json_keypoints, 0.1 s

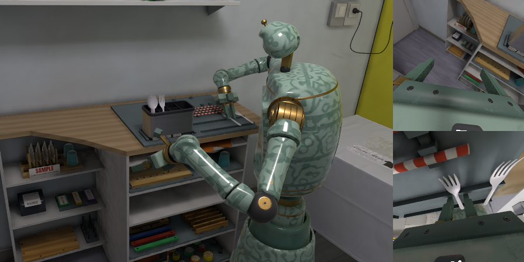R 284 -356 32, -35 46 -81, -80 -60 0, 24. L 535 298 93, 71 -41 -57, -49 -87 1, 110. Base. Camera 228 1472 782, 11 -90 -42, -99 -15 7
{"right": {"points": [326.5, -412.0, 129.1, 301.5, -343.2, 31.5, 266.6, -369.6, 31.6]}, "left": {"points": [448.8, 347.7, 160.6, 502.4, 241.9, 93.1, 566.6, 355.0, 92.1]}, "base": [0.0, 0.0, 0.000]}

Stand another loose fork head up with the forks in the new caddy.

{"right": {"points": [326.7, -412.0, 129.4, 294.6, -348.7, 31.8, 274.0, -364.2, 31.9]}}
